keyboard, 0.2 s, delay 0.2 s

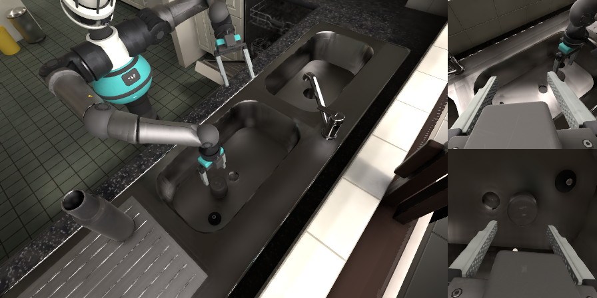R -86 744 383, -1 100 -1, -67 -1 -74, 80. L 15 512 615, 26 54 -80, -95 0 -31, 80. Camera 880, -6 83 55, 100 7 0

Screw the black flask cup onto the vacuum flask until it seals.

R> f1
